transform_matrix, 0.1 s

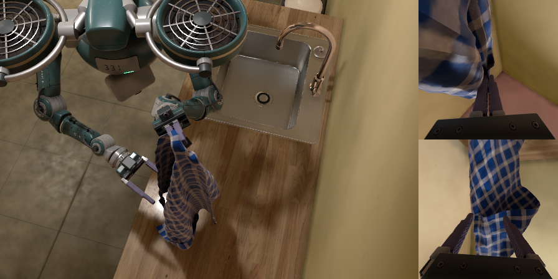R 469 106 311, 65 76 -8, -76 65 0, 70. L 496 189 682, 74 20 64, -40 90 18, 3. Camera 873 231 1458, -44 2 -90, 5 100 0
right matrix: -0.055 -0.762 0.645 0.469 -0.062 0.648 0.759 0.106 -0.997 0.001 -0.083 0.311; gripper: 0.070
left matrix: 0.537 -0.397 0.744 0.496 0.385 0.900 0.203 0.189 -0.751 0.177 0.636 0.682; gripper: 0.003

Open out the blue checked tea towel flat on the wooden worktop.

right matrix: -0.054 -0.768 0.639 0.458 -0.063 0.641 0.765 0.090 -0.997 0.001 -0.083 0.316
left matrix: 0.582 -0.307 0.753 0.495 0.255 0.948 0.190 0.189 -0.772 0.081 0.630 0.683; gripper: 0.005
